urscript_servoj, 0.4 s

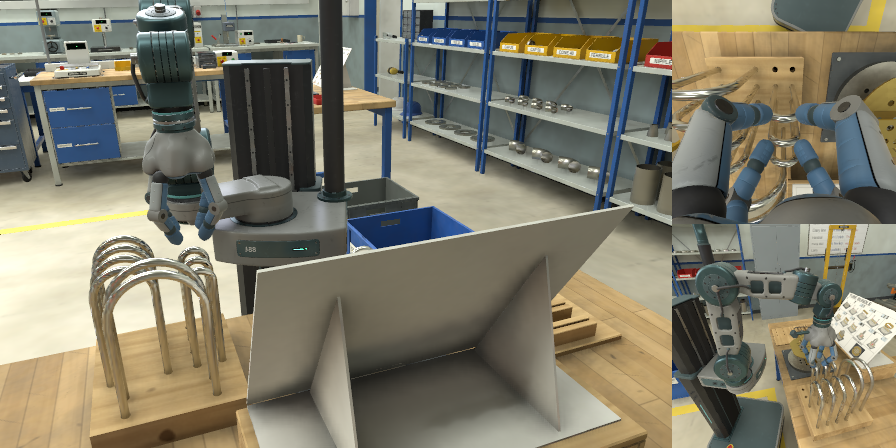R joints 59 -74 -2 107 -1 75 -50, 446 -56 238, 0 0 -100, 39 92 0, 41, tips 0 -30 157, 30 0 157, 0 30 157, -30 0 157. Torso joints 578. Base. Camera 1240 204 561, -93 -3 -37, -2 100 -2
servoj([1.0239, -1.2950, -0.0344, 1.8730, -0.0178, 1.3056, -0.8769])
rq_move(190)
set_thumb([0.000, -0.030, 0.157])
set_index([0.030, 0.000, 0.157])
set_middle([0.000, 0.030, 0.157])
set_ring([-0.030, 0.000, 0.157])
set_torso([0.578])
set_base([0.000, 0.000, 0.0000])

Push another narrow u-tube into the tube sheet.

servoj([1.0238, -1.3028, -0.0320, 1.8873, -0.0042, 1.2869, -0.8824])
rq_move(193)
set_thumb([0.000, -0.028, 0.157])
set_index([0.028, 0.000, 0.157])
set_middle([0.000, 0.028, 0.157])
set_ring([-0.028, 0.000, 0.157])
set_base([0.000, 0.000, -0.0002])
